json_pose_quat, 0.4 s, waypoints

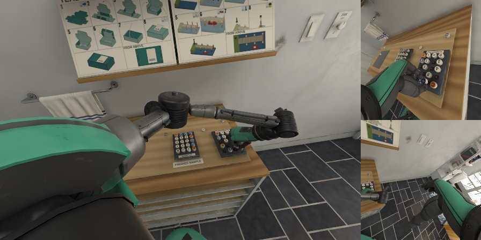R 482 -73 1281, 0 0 -100, 100 0 0, 96, tips 15 -12 123, 21 106 124, 4 106 125, -13 107 122, -28 104 102. L 522 139 816, 0 0 -100, 5 -100 0, 6, tips 17 -32 124, 15 -61 126, 7 -44 65, -10 -42 58, -21 -41 53. Base. Head 43 34. Camera 130 60 1282, 51 56 -65, 67 -73 -10
{"right": {"position": [0.482, -0.073, 1.281], "rotation": [0.000, 0.707, 0.707, 0.001], "gripper": 0.096, "thumb": [0.015, -0.012, 0.123], "index": [0.021, 0.106, 0.124], "middle": [0.004, 0.106, 0.125], "ring": [-0.013, 0.107, 0.122], "little": [-0.028, 0.104, 0.102]}, "left": {"position": [0.522, 0.139, 0.816], "rotation": [0.002, -1.000, -0.024, -0.002], "gripper": 0.006, "thumb": [0.017, -0.032, 0.124], "index": [0.015, -0.061, 0.126], "middle": [0.007, -0.044, 0.065], "ring": [-0.010, -0.042, 0.058], "little": [-0.021, -0.041, 0.053]}, "base": [0.000, 0.000, 0.000], "head": [0.750, 0.601]}

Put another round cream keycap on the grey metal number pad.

{"right": {"position": [0.482, -0.072, 1.281]}, "left": {"position": [0.521, 0.140, 0.811], "rotation": [0.001, -1.000, -0.006, -0.002], "gripper": 0.000, "thumb": [0.017, -0.036, 0.123], "index": [0.016, -0.056, 0.125], "middle": [0.007, -0.044, 0.067], "ring": [-0.010, -0.042, 0.059]}}
